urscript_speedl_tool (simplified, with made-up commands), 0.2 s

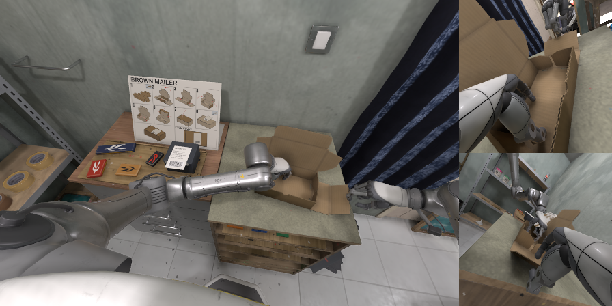R 444 628 295, -41 89 19, -81 -45 37, 14, tips 16 29 122, 18 72 123, 7 47 80, -11 44 71. L 190 654 396, 0 100 0, -90 0 -43, 41, tips 12 -12 133, 16 -92 135, 7 -47 80, -11 -44 71. Base. Head 15 50. Camera 1540, 0 77 64, 100 0 0

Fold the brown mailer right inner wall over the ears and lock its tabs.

right: speedl(in_tool([-0.003, 0.040, 0.050, -0.05, 0.01, 0.01]), a=5)
right: rq_move(232)
right: set_thumb([0.003, 0.017, -0.002])
right: set_index([0.001, -0.011, 0.002])
right: set_middle([-0.001, -0.002, 0.002])
right: set_ring([0.006, 0.001, 0.000])
left: speedl(in_tool([0.000, 0.000, 0.000, 0.00, 0.00, 0.00]), a=5)
left: rq_move(146)
left: set_thumb([0.000, 0.000, 0.000])
left: set_index([0.000, 0.000, 0.000])
left: set_middle([0.000, 0.000, 0.000])
left: set_ring([0.000, 0.000, 0.000])
set_base([0.000, 0.000, 0.00])
set_head([0.00, 0.00])
